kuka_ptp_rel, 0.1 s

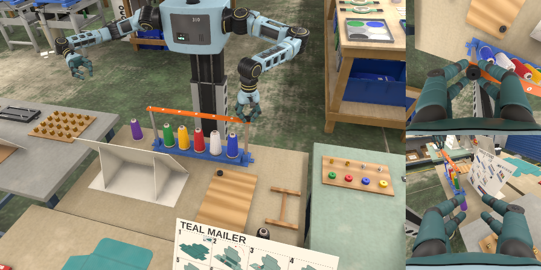R joints -40 62 50 83 134 -92 3, 364 -477 342, 43 81 -40, 88 -47 0, 28, tips 18 -22 131, 19 22 131, -19 22 131, -19 -22 131. L joints 65 72 -69 107 -98 90 -35, 443 342 259, 0 0 -100, 36 -93 0, 15, tips 18 15 131, 19 -16 131, -19 -16 131, -19 15 131. Torso joints 832. Base. Camera 1393 500 968, -72 -27 -64, -30 95 -7

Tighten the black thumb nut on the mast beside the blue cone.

R: GRIP(27.6)
L: PTP_REL {A1 -0.38, A2 -0.03, A3 0.49, A4 -0.07, A5 -0.09, A6 0.27, A7 12.00}
L: GRIP(14.8)
